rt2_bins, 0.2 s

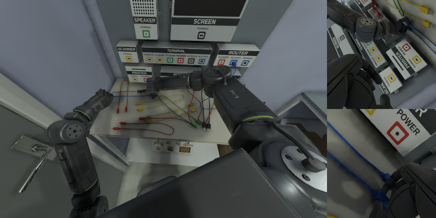R 642 -159 854, 0 0 -100, 94 -34 0, 4, tips 16 27 91, 15 50 92, 6 37 54, -8 34 49, -18 33 44. L 542 97 1055, 98 6 -17, -6 100 0, 10, tips 14 -23 90, 14 -56 91, 6 -36 62, -8 -33 55, -18 -33 50. Base. Head -22 52. Camera 124 -28 1394, 57 -23 -79, -37 -93 0

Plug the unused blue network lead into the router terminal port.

0 127 129 139 128 128 153 255 127 122 133 126 133 133 128 128 128 128 129 127 128 128 128 128 128 128 128 128 128 222 128 128 128 128 128 128 128 128 128 128 128 128 128 128 128 128 128 128 128 128
